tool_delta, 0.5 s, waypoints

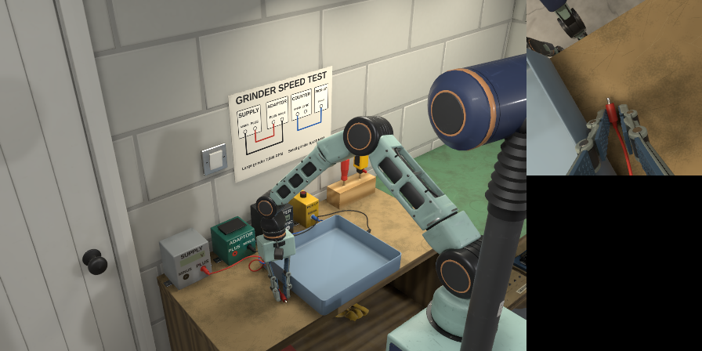R 7 1022 1125, 7 98 -18, -93 0 -36, 18. Base. Camera 1045, -2 49 87, 100 5 0

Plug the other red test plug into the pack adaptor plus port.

R500500500500500500482
